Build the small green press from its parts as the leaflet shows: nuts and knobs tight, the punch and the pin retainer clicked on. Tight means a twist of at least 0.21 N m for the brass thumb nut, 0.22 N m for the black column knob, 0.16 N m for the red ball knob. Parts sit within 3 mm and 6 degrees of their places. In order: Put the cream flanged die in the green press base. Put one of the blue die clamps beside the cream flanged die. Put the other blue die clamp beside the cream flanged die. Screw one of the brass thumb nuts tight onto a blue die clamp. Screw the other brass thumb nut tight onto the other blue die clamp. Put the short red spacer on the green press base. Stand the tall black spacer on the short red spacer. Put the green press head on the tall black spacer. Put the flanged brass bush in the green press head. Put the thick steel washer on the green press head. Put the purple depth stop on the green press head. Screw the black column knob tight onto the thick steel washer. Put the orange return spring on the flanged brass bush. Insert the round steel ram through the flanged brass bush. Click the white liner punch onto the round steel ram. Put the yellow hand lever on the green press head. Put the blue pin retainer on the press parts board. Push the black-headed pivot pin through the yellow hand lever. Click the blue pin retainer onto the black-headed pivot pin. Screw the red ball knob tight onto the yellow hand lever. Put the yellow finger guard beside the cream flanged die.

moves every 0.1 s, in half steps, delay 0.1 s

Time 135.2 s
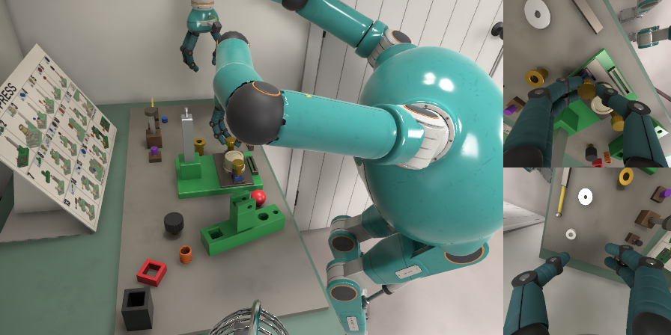C537 R472597499500600500421500439051t500465645i512534646m488534646e534557537 L493627448499600500582501443017t500519645i512486646m488484646e506567373

L496498496502612502500e498514496
L494498498502612502500
L494498498500614502500e498508500
L494498498500614502500
L494498500502614502500
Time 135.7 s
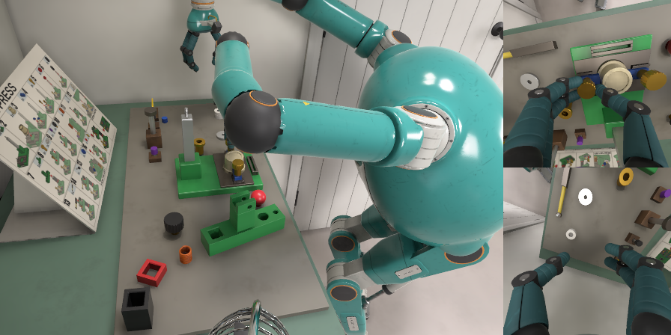C537 R472597499500600500421500439051t500465645i512534646m488534646e534557537 L493627447500600501492501400017t500519645i512485646m488484646e505570372

L494498500502614502500e498508500
L494498500502612504500
L494498502502612504500
L494498502502614502500
L494498502500614502500e496510506
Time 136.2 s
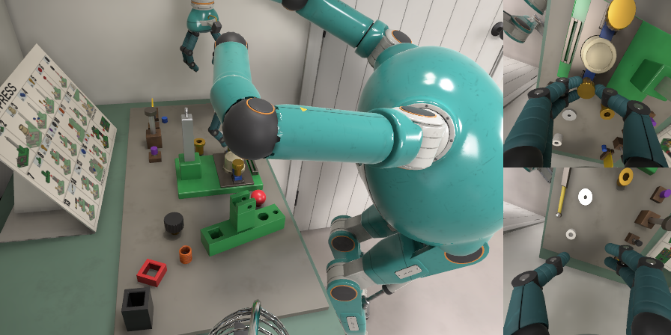C537 R472597499500600500421500439051t500465645i512534646m488534646e534557537 L493627447501600501410501457017t500519645i512485646m488483646e505574372

L496498502502614502500
L496498504502614502500t500477490i500519492m500522491e498504502
L498498502502614502500
L498498502502610504500
L498500502502598502500
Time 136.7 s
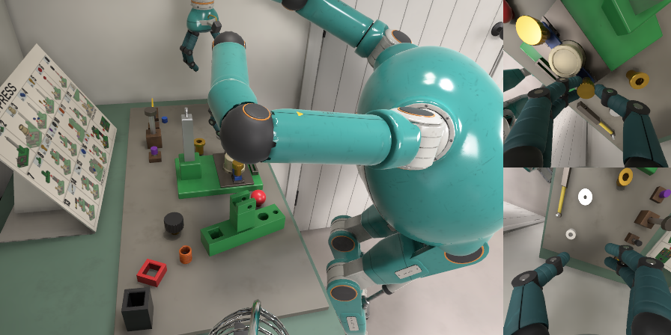C537 R472597499500600500421500439051t500465645i512534646m488534646e534557537 L493627448502600500418501557017t500518645i512485646m488483647e504576373

L498498502500580502500e496502504
L498498502500546502500
hold
L498498500502502500500
hold
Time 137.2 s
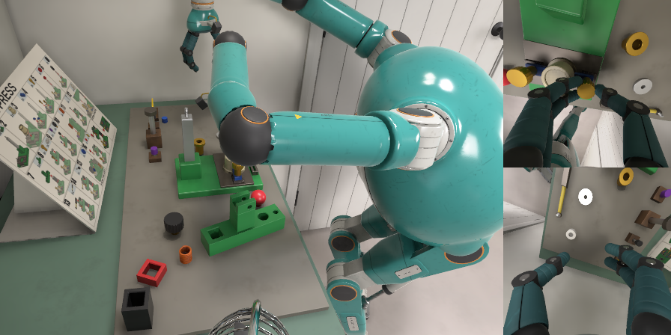C537 R472597499500600500421500439051t500465645i512534646m488534646e534557537 L493627448501600499462501593017t500519645i512485646m488483647e503578374

hold
L498498502500494502500t500482492i500514494m500517493
L498496502500488502500t500494498i500505498m500506498
L498496502500470502500t500501500i500499500m500499500
L498496500500450500500t500502500i500498500m500498500
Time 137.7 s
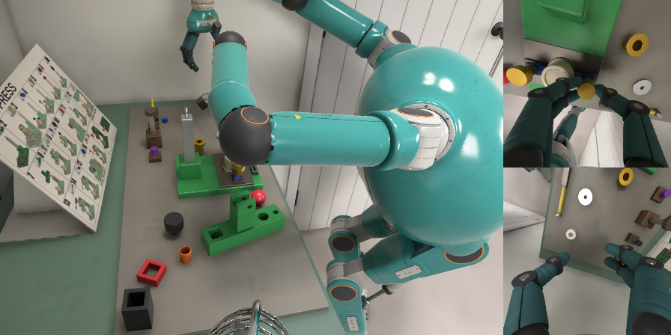C537 R472597499500600500421500439051t500465645i512534646m488534646e534557537 L493627448501600500459501591018t500519645i512485646m488483647e503578374

L498498500500422500500t500503500i500497500m500498500
L500500500500398500500t500504500i500496500m500498500e504486498
L500500502500386498500t500503500m500499499
L500500500500384498500t500501500m500499499
L500500500500384498500e504490494
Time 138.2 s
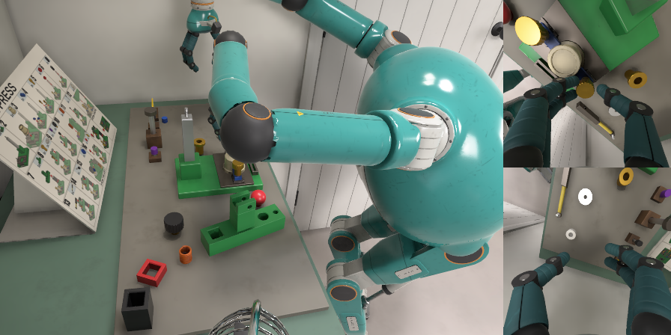C537 R472597499500600500421500439051t500465645i512534646m488534646e534558537 L492626448500600500408500539027t500523645i512480647m488478647e504576373

L500500498500386500500i500500499
L500500498500386498500e504488496
L500500500500386498500
L500500500500384498500e504484500
L502502500500384498500
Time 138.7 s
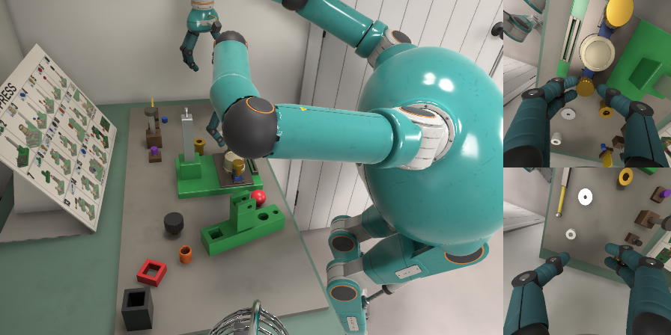C537 R472597499500600500421500439051t500465645i512534646m488534646e534557537 L492626448500600501421501439028t500523645i512479646m488478646e505573372

L502498500500386500500i500501500
L502498500500386500500i500499500m500499500
L500500500500384498500e504482502
L500500500500384498500t500501500i500498500
L500500500500386498500
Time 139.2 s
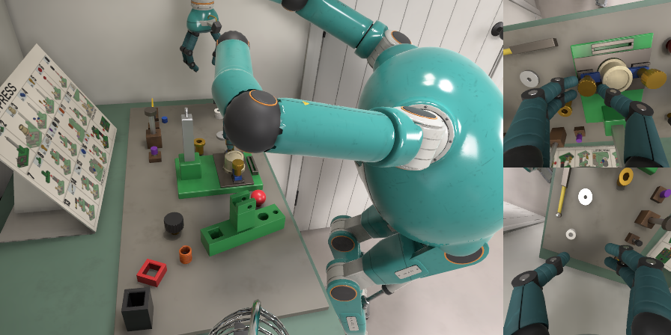C537 R472597499500600500421500439051t500465645i512534646m488534646e534557537 L493626448499600501515501401028t500523645i512478646m488477646e505569373

L502502500500386498500
L502500502500386498500e502486506
L502500502500386498500
L500500502500384500500
L500502500500384500500e504484504
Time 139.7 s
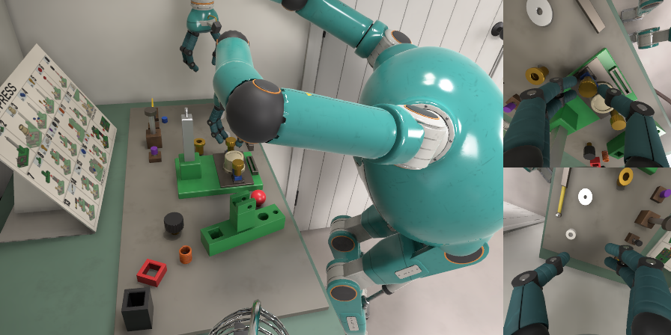C537 R472597499500600500421500439051t500465645i512534646m488534646e534557537 L493626448499600500593501464030t500524645i512477646m488477646e506566373

L500500500500386498500
L500498500500386498500
L498500502500384498500
L498500502500388498500e504484506
L500500500500402500500
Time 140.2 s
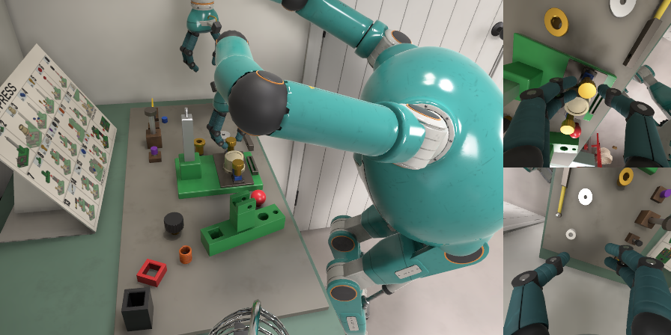C537 R472597499500600500421500439051t500465645i512534646m488534646e534557537 L493626448500600499577501564030t500524645i512477646m488477646e507563374

L500498500500420500500
L500500500500452500500
hold
hold
hold
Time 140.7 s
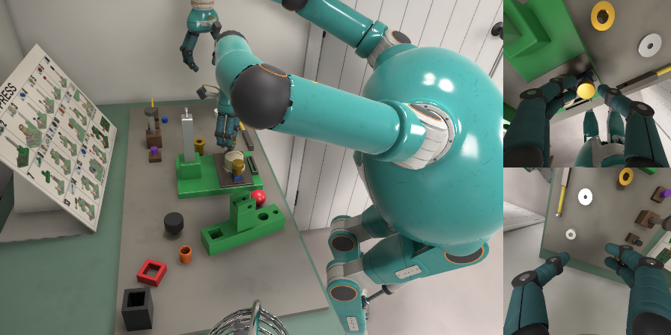C537 R472597499500600500421500439051t500465645i512534646m488534646e534557537 L493626448500600500528500596030t500524645i512477646m488477646e508561375

L500500500500506498500t500495500i500504500m500504500
L500500500498510498500
L500500500498512498500m500504500
L502500500500518500500i500504500m500504500
L502500498502532500500t500501500m500505500
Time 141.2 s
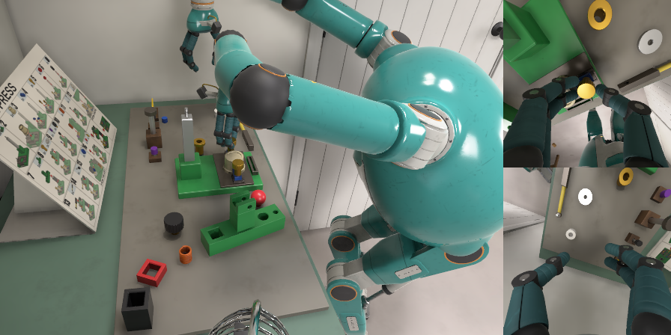C537 R472597499500600500421500439051t500465645i512534646m488534646e534557537 L493626448501600499534501594023t500521645i512480646m488480646e507561375

L500500498502550500500i500504501m500499500e500502498
L500502500500576502500t500495499i500502500m500502499
L500500500500600502500t500484495i500508497m500508497
L500500498500610500500t500476490i500514494m500517494e496514496
L500500498502612500500t500475487i500517492m500519492
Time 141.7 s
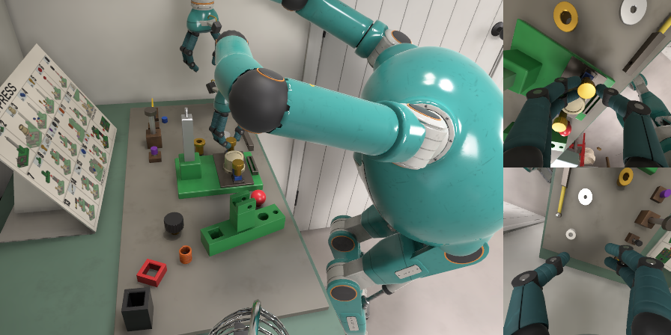C537 R472597499500600500421500439051t500465645i512534646m488534646e534557537 L493626448500600499580501561020t500520645i512483647m488482646e507563375

L498500498502614502500t500474488i500517493m500520493
L498500496502614502500t500475488e498512496
L498498496500614502500
L496498496500614502500m500519492
L496500498502614502500e498512498
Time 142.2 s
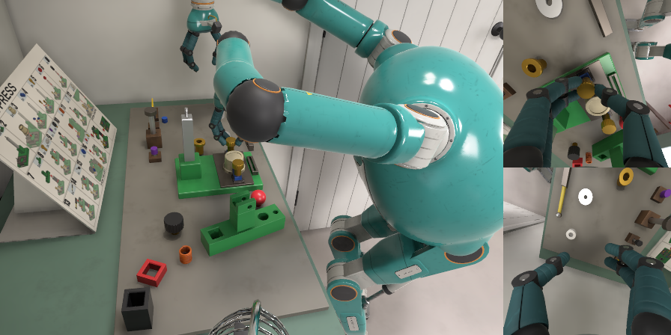C537 R472597499500600500421500439051t500465645i512534646m488534646e534557537 L493627448499600499592500462017t500518645i512484646m488483646e506567374

L494500498502614500500
L494498498500612500500e498508500
L494498498500612502500
L494500500502614502500
L494500500502614502500e498510498
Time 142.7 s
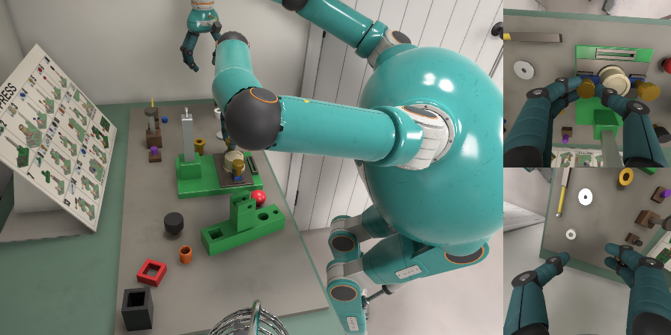C537 R472597499500600500421500439051t500465645i512534646m488534646e534557537 L493627447500600500513500401017t500518645i512484646m488483646e505570373

L494498500502614502500
L494500502502614502500
L494500502502612502500e498510500
L496498502500612502500
L496498504500614502500
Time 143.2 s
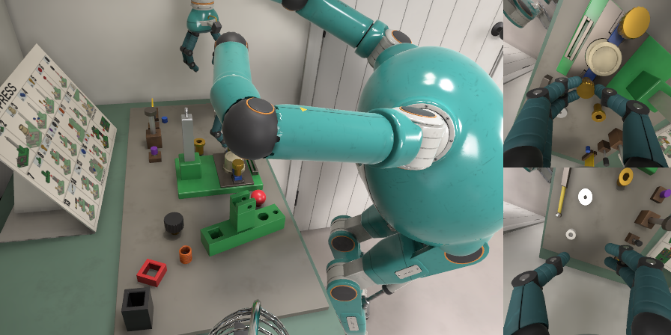C537 R472597499500600500421500439051t500465645i512534646m488534646e534557537 L493627447500600501420501439017t500518645i512484646m488482646e505573372

L496500504500614500500e496512502
L498500504502614500500
L498498504502614502500
L500498502502614502500e498504504
L500500502500612502500
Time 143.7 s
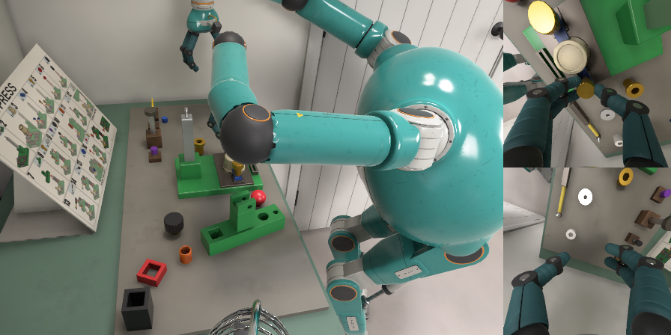C537 R472597499500600500421500439051t500465645i512534646m488534646e534558537 L492627448501600500408501539017t500518645i512484646m488482646e504577373

L500500502500598502500
L500498500502578500500
L500498500500546500500t500479490i500516493m500519493
L500500500500518500500t500483493i500512495m500515495
Lt500481492i500514494m500517494
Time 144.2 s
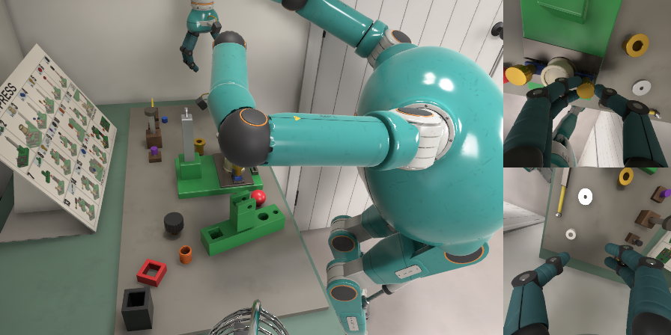C537 R472597499500600500421500439051t500465645i512534646m488534646e534557537 L493627448501600499461501592017t500518645i512484646m488482646e503579374

Lt500483493i500512495m500515494
L500500500500498500500t500487495i500509496m500511496
L500498498500494500500t500496499i500503499m500504499
L500498498500488500500t500501500i500499500m500499500
L500498500500472500500t500502500i500498500m500498500
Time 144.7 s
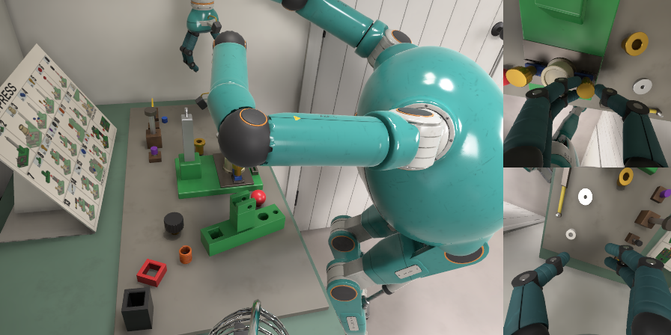C537 R472597499500600500421500439051t500465645i512534646m488534646e534557537 L493627448501600499461501592019t500519645i512484646m488482646e503579374

L500500500500452500500t500502499i500496500m500497500e502490496
L500500500500422500500t500503500m500497500
L500500500500398500500t500502500i500497500
L498500500500388500500i500498500e504488498
L498500498500386498500t500501500i500498500
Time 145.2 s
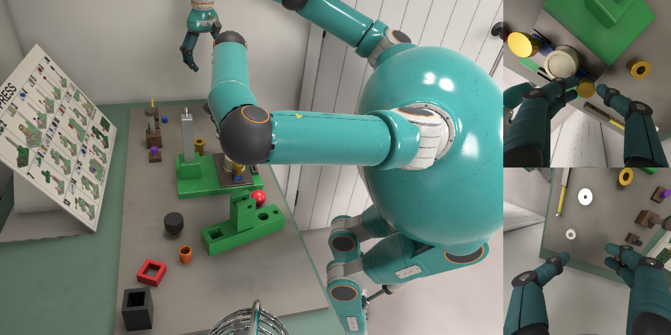C537 R472597499500600500421500439051t500465645i512534646m488534646e534557537 L493627448501600500418500557026t500522645i512480646m488478647e503577373

L500500498500386498500
L502498500500386498500t500501500e504484498
L502500500498384498500t500501500i500499501
L500500498500384498500
L500502500500386500500
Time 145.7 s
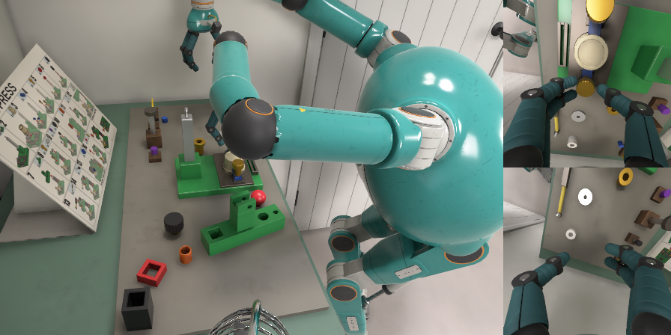C537 R472597499500600500421500439051t500465645i512534646m488534646e534557537 L493626448500600501410501457029t500524645i512478646m488477647e504573373

L500500500500386500500e504484500
L502500500500384498500
L502498500500384498500
L500500500500386498500e502488504
L500500500500386498500
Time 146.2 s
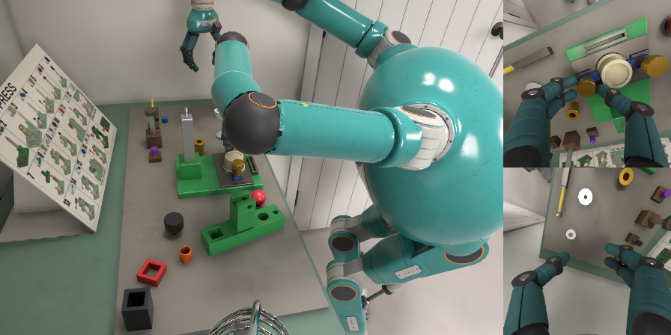C537 R472597499500600500421500439051t500465645i512534646m488534646e534557537 L493627447499600501494501400029t500524645i512477647m488477647e505571372

L502500500500384498500
L502500500500384498500e502486506
L500500500498386498500
L500500502500386498500
L500502502500384498500e504484502
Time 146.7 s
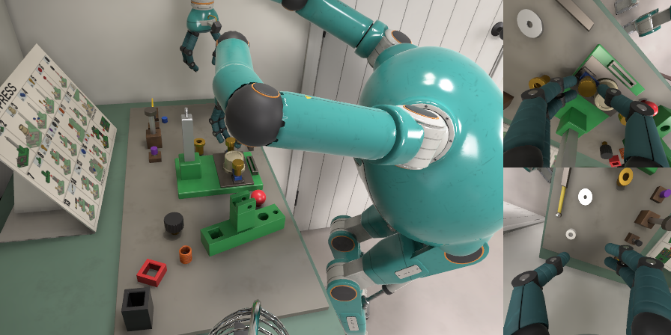C537 R472597499500600500421500439051t500465645i512534646m488534646e534557537 L493626447499600500584501446029t500524645i512477647m488477647e506567373

L500500500500384500500
L500498500498386500500
L500500500498386498500
L500500502500384498500e504484504
L500500502500386498500
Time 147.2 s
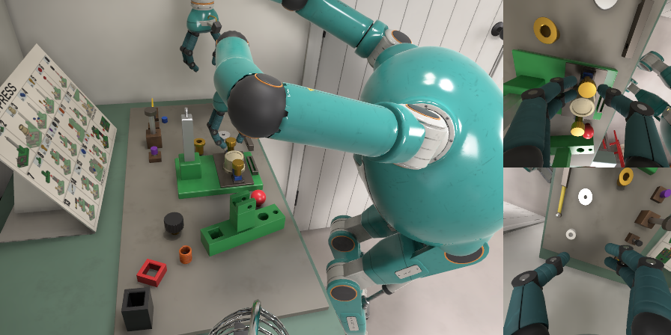C537 R472597499500600500421500439051t500465645i512534646m488534646e534557537 L493627448500600499589501547029t500524645i512477647m488477647e507564374

L500498502500402500500
L498500500500422500500
L498500500500454500500
hold
hold
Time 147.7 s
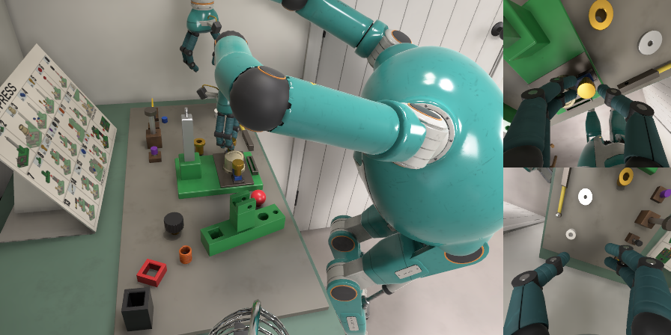C537 R472597499500600500421500439051t500465645i512534646m488534646e534557537 L493627448500600500529500596029t500524645i512477647m488477647e507561374

L500500500500500500500
hold
Lt500496500i500505500m500505500
L500500500500504500500t500495500i500506500
L502502500498508500500i500506500m500506500
L502502500498512500500t500495500i500506500m500506500
L500500500500518500500t500501500i500506500m500501500e502496500
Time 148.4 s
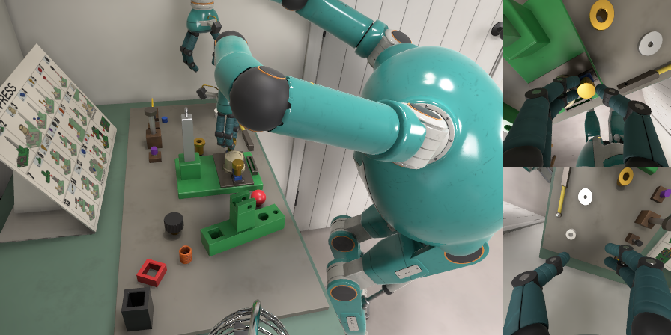C537 R472597499500600500421500439051t500465645i512534646m488534646e534557537 L493627448500600499531501595022t500521646i512482647m488481647e507562375

L500500500502532500500t500491497i500507497m500507497
L500500500500550500500t500482492i500514494m500514494
L500500500500576500500t500473487i500519491m500520491
L502500500500600500500t500475488m500519492e496512498
L500500498502612502500t500475488m500519492
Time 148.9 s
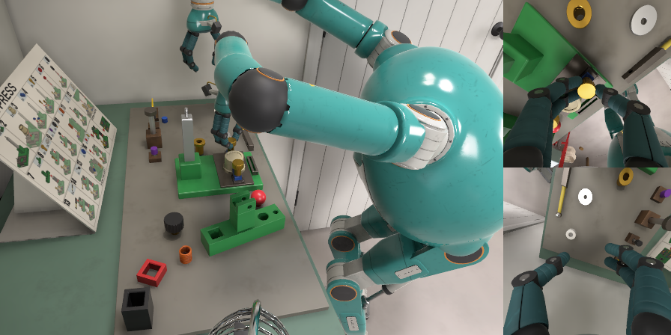C537 R472597499500600500421500439051t500465645i512534646m488534646e534557537 L493627448500600499565501576018t500519645i512485647m488483646e507563375

L500498498502614502500e498512494
L500498498500614500500
L498498498500614500500e498510496
L498498496502612500500
L498498496502612502500
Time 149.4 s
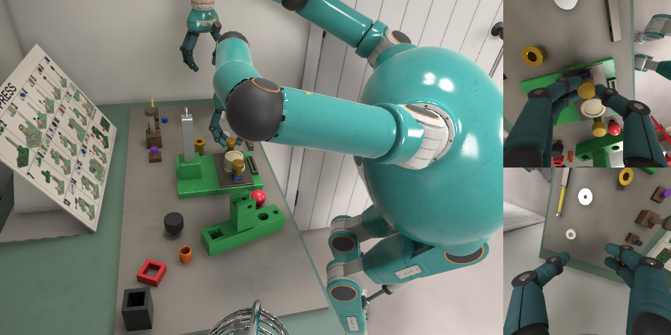C537 R472597499500600500421500439051t500465645i512534646m488534646e534557537 L493627448500600499598500482017t500519645i512485646m488483646e506566374

L496498496500614502500e498512496
L496498498500614502500
L496498498500614502500e500506494
L494498498502614500500
L494498498502614500500
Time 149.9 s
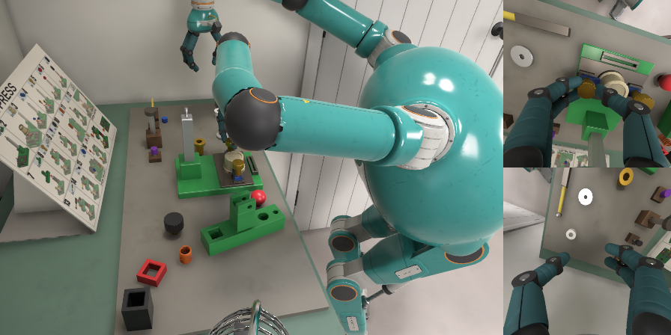C537 R472597499500600500421500439051t500465645i512534646m488534646e534557537 L493627448499600500533500406017t500519645i512485646m488483646e505570373

L494498500502612502500e498512498
L494498500500612502500
L494498500500614502500
L494498502502614502500e498508500
L496498502502614502500
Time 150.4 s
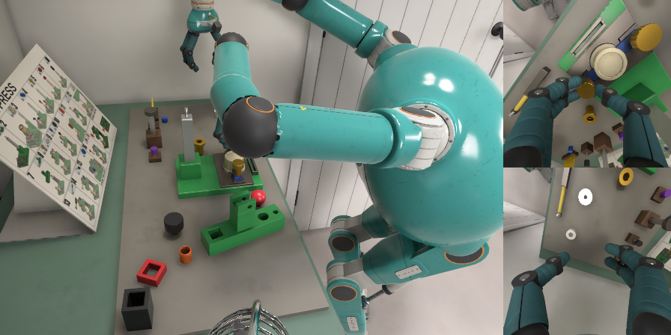C537 R472597499500600500421500439051t500465645i512534646m488534646e534557537 L493627447500600500435500424017t500518645i512485646m488483646e504573373

L496498502502614502500
L496498502502614502500e498508502
L498498502500612502500
L498498502500612502500
L498498502500614500500e496508506
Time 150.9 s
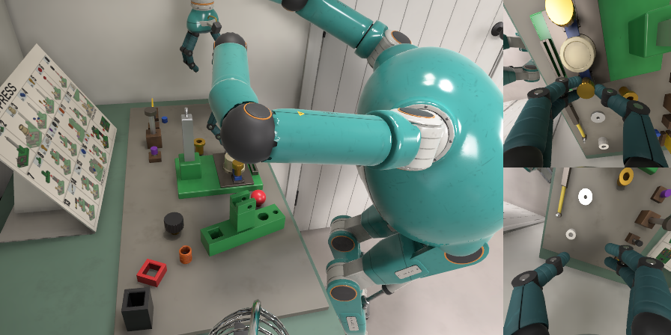C537 R472598499500600500421500439051t500465645i512534646m488534646e534558537 L493627447501600500402501518017t500518645i512485646m488483646e504576373

L498498502502612500500
L500498502502598502500
L500498502500580502500
L500498500500548500500
hold
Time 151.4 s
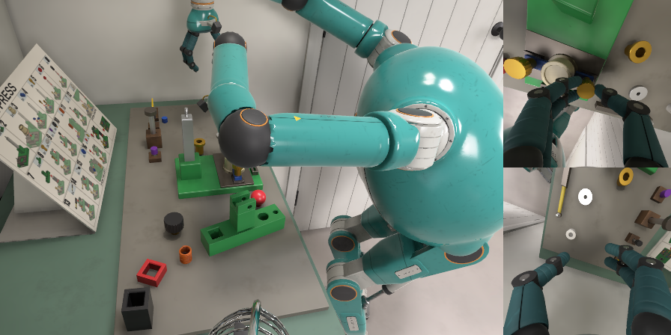C537 R472597499500600500421500439051t500465645i512534646m488534646e534557537 L493627448501600499455501589017t500518645i512484646m488483646e503579374

L500500500500488500500
hold
hold
hold
hold
L500498500500496502500t500488495i500510496m500510496
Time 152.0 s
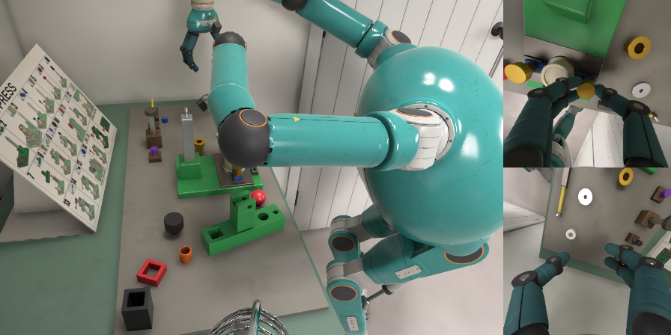C537 R472597499500600500421500439051t500465645i512534646m488534646e534557537 L493627448501600499456501590017t500518645i512485646m488483646e503579374

L500498500502488502500t500499500i500501500m500501500
L498498500502472500500t500501500i500499500m500499500
L498498500500452500500t500503500i500497500m500498500
L500498500500430500500t500503500i500496500m500497500
L502500500500414498500t500503500e502490496
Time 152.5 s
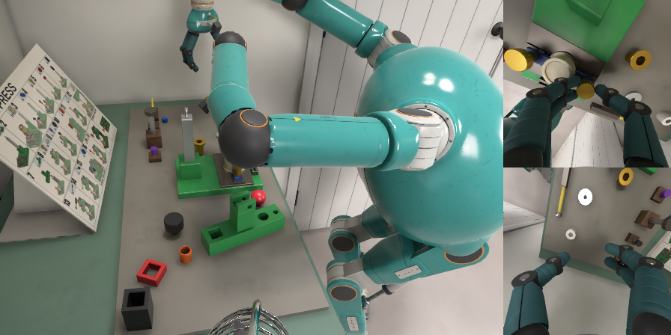C537 R472597499500600500421500439051t500465645i512534646m488534646e534557537 L492627448500600500434500575023t500521645i512482647m488479647e503579374

L500500500500408498500t500501500i500498500
L500500500500406500500
L500500498500404500500i500498500e504490496
L500500498500406498500
L500498498500414498500i500498500
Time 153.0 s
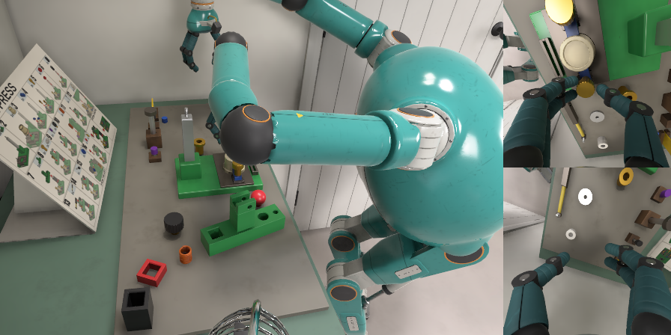C537 R472598499500600500421500439051t500465645i512534646m488534646e534557537 L492627448500600501400500499027t500523645i512479647m488478647e504576373

L500500500500426500500t500501500
L500500500500454500500m500499500
Le502490500
hold
hold
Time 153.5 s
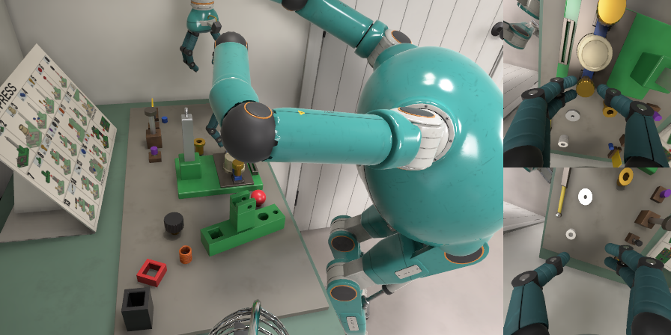C537 R472597499500600500421500439051t500465645i512534646m488534646e534557537 L492627447500600501410500456029t500523645i512477647m488477647e504575372

L500504500500502498500t500497501i500505500m500505500
L500502500500504498500t500496501i500506500m500506500
L500502500500506500500m500506500
L500500500500510500500t500495500i500501500m500506500
L500500500500516500500i500500499m500501499
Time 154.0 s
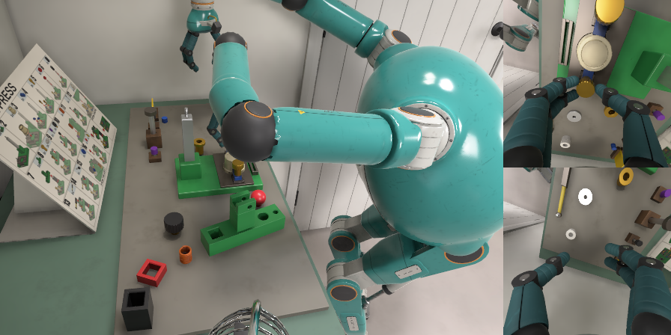C537 R472597499500600500421500439051t500465645i512534646m488534646e534557537 L493627448500600501409501459022t500520646i512481647m488481647e504575373

L498500500500522500500t500490496i500509497m500508497
L498500500500532500500t500482492i500517494m500515494
L500500500500542500500t500482492
L500500500500542502500t500482492i500518494m500516494
L500500498500538502500t500480490i500520492m500516493
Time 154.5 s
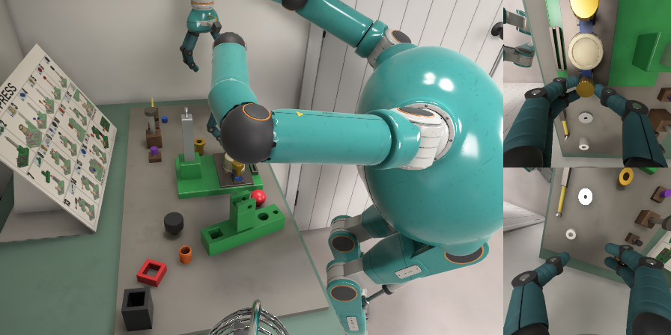C537 R472597499500600500421500439051t500465645i512534646m488534646e534557537 L492627448501600501401501486018t500517645i512481647m488483647e504576373

L500500498500524500500t500478489i500522491m500518492
Lt500477488m500519492
Li500522491m500518492
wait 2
Lt500488495i500512496m500510496
L500498498t500500501i500501500m500501500
Lt500501500i500499500m500499500
Lt500502500i500497500m500497500
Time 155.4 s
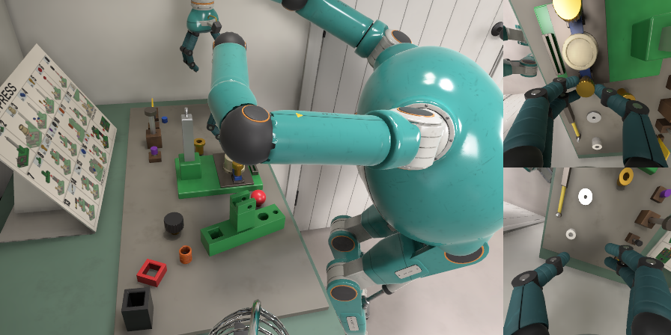C537 R472597499500600500421500439051t500465645i512534646m488534646e534557537 L493627448501600501400501499020t500519646i512480647m488483647e504577373

Lt500503499i500497500m500496500
Lt500508500i500492500m500491500
Lt500516500i500485500m500482499
Lt500519500i500483499m500480499
Lt500514500m500486500
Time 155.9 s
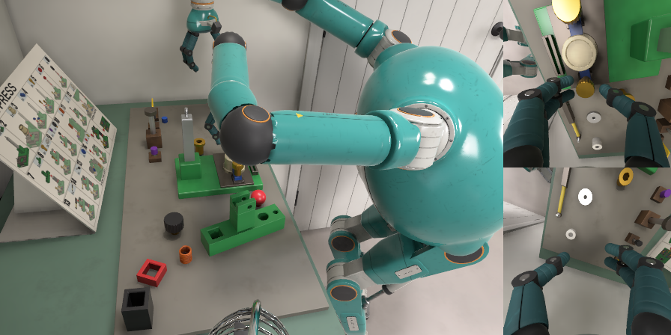C537 R472597499500600500421500439051t500465645i512534646m488534646e534557537 L492627448501600501400501500043t500530645i512470647m488470647e504577373

hold
hold
Li500499500
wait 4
L500490498500498502500
L500474494500496504500
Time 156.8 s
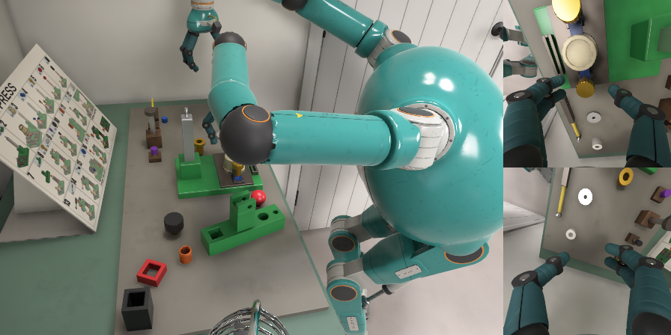C537 R472597499500600500421500439051t500465645i512534646m488534646e534557537 L492627448501600501400501500063t500541645i512460646m488460647e504577373

L503468482502484506500
L506476462504464506500e521480453
L507486444506448506500e531482436
L506490436508440506500e538486428
L508492435508438506500e542486430
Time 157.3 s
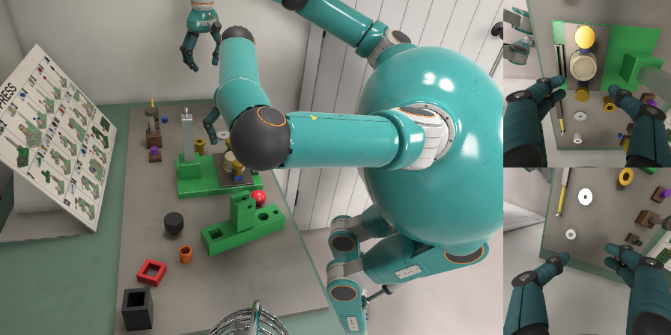C537 R472597499500600500421500439051t500465645i512534646m488534646e534557537 L493621438494600504405496470063t500541645i512460646m488460647e508572364

L508492435508440506500
L507492438508440506500
L506494436506438506500
L502492436506438508500
L499492436506440508500
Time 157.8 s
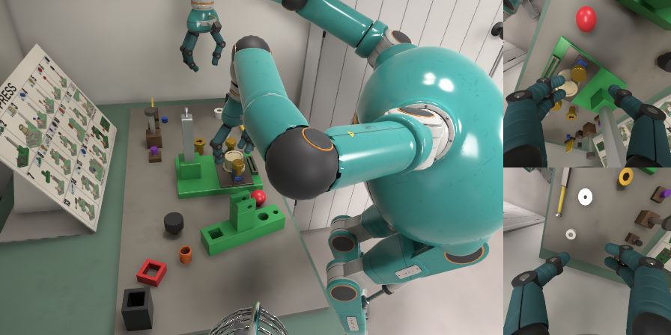C537 R472597499500600500421500439051t500465645i512534646m488534646e534557537 L495619421485599506436495423063t500541645i512460646m488460647e521570346

L493492436504440508500
L489492437502440508500
L484492435502438508500
L478492435502438508500
L472492435500440508500
